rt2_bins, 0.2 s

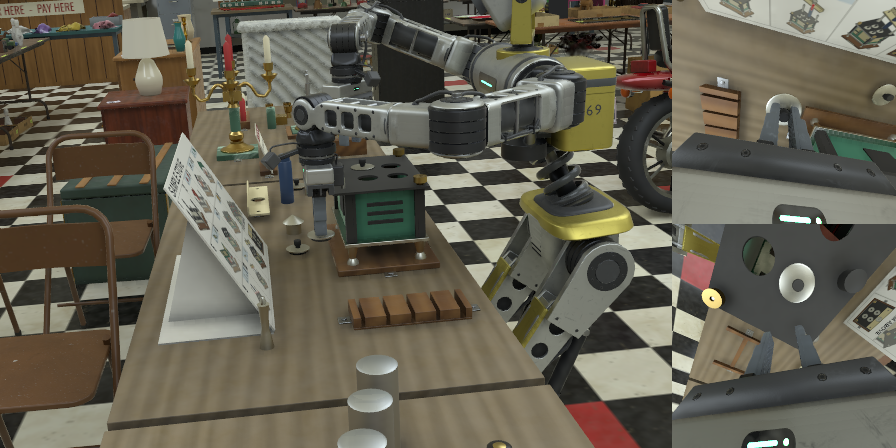R 381 -103 216, 0 1 -100, 71 70 0, 32. L 478 204 127, 1 1 -100, 0 -100 -1, 14. Base. Camera 575 1597 596, -9 -94 -32, -99 11 -6

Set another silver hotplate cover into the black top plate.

0 138 88 117 128 128 128 182 114 122 164 128 127 128 255 128 128 128
